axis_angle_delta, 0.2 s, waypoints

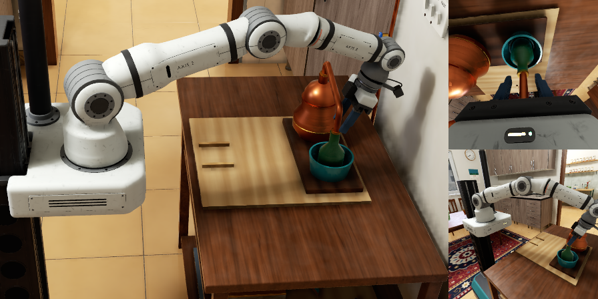R 699 178 193, -39 0 -92, 1 -100 0, 50. Base. Camera 131 -1398 1263, 13 80 -58, 99 -12 6

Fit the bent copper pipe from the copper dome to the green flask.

position: 1.4 0.1 3.0; rotation: 0.03 -1.00 0.00 3.6; gripper: 5.2
base: 0.0 0.0 0.0
